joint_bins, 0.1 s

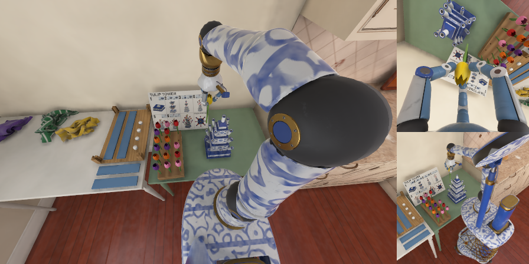R joints -47 0 -34 102 -5 69 -75, 453 68 470, 17 -4 -98, 2 100 -4, 28, tips 0 -23 146, 18 11 146, -19 11 146. Torso joints 593. Base. Camera 11 146 866, 57 -4 -82, -7 -100 0

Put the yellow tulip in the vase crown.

132 129 126 116 128 140 128 24 128 128 128 128 128 128 128 128 128 128 128 128 128
